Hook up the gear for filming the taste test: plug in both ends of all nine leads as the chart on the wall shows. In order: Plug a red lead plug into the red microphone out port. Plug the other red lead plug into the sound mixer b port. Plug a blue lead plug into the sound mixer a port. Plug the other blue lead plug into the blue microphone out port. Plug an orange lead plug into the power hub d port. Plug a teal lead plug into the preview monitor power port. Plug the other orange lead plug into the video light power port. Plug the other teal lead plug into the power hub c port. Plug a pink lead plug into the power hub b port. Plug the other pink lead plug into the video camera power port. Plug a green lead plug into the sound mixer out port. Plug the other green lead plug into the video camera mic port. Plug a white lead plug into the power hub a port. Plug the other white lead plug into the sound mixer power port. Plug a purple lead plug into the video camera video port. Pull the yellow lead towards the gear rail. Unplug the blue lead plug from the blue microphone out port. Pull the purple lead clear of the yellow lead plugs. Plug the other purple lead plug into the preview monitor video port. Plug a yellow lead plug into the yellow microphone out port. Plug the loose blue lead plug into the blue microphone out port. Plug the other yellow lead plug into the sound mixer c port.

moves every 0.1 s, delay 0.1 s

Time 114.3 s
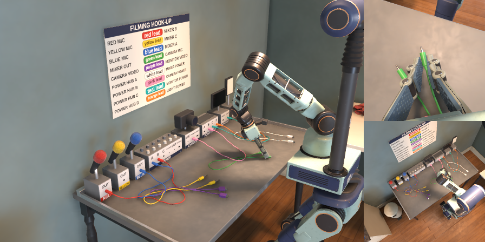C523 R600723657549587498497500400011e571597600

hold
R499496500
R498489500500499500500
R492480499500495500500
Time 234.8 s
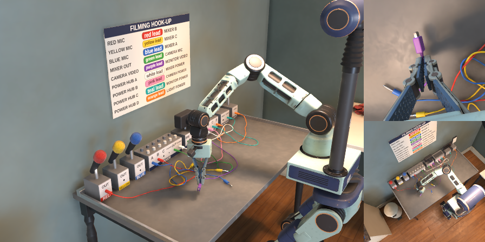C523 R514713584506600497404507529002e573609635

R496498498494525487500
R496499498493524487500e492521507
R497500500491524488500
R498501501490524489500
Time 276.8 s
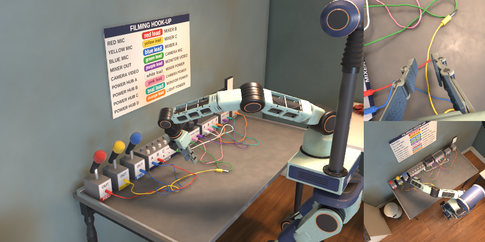C523 R508705619538587532564501423032e562618573

R535502509500534500500e499494511
R535503509499534500500e500492513
R535505510499534500500
R533508510500533500500
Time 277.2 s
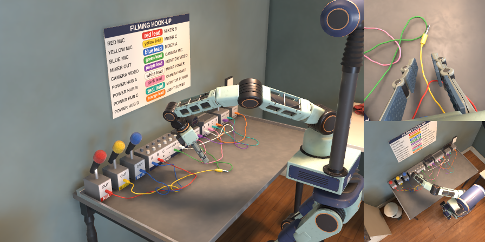C523 R524706623548587509518500402032e562614578

R531510509500530500500
R524512507500523500500
R514513504500514500500
R507510502500507499500
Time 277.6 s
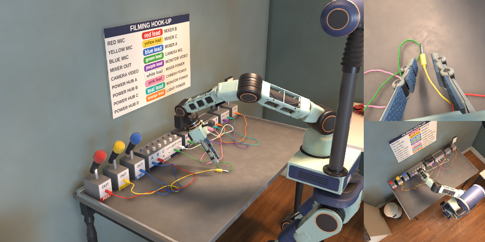C523 R536711626548587489478500402032e562612582

hold
R500501500500500500500
hold
hold
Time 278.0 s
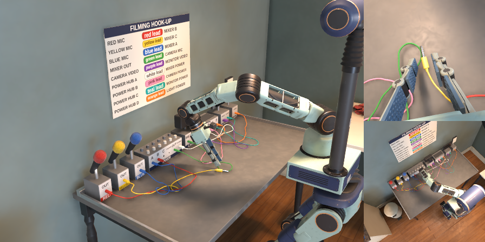C523 R537713626548587487474500403032e562613583

R498501500501499503492
R496502501502499507500
R494503502503499513500
R493505503504499518500
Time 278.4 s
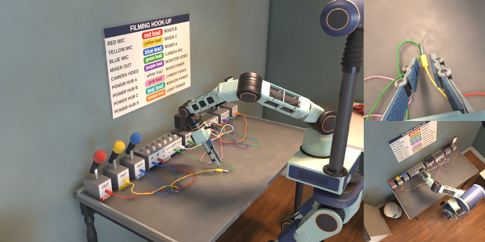C523 R535714626541590489475500403024e565609581

R492507503505498520500
R492509503505498520500
R493514503504498515500
R497518502502499510500
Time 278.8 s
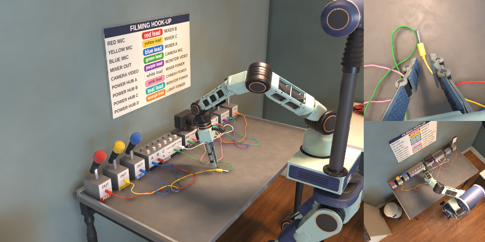C523 R532718628514599496478500403024e572599577

R504517499501499505500
R513512498
R519506495
R521502495500500498500
